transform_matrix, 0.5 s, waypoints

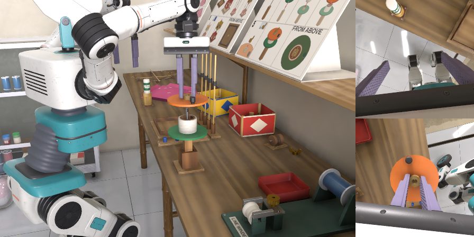R 185 -480 246, -7 -6 -100, -60 80 -1, 25. L 380 80 248, 0 0 -100, 0 -100 0, 128. Base. Camera -512 -1134 514, 66 67 -34, 70 -71 -2
right matrix: -0.798 -0.599 -0.066 0.185 -0.596 0.801 -0.059 -0.480 0.088 -0.008 -0.996 0.246; gripper: 0.025
left matrix: 1.000 0.001 -0.001 0.380 0.001 -1.000 0.000 0.080 -0.001 0.000 -1.000 0.248; gripper: 0.128
base: 0.000 0.000 0.000

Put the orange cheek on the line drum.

right matrix: -0.800 -0.596 -0.065 0.185 -0.594 0.803 -0.045 -0.480 0.079 0.002 -0.997 0.240; gripper: 0.000
left matrix: 1.000 0.001 0.000 0.380 0.001 -1.000 0.000 0.080 0.000 0.000 -1.000 0.248
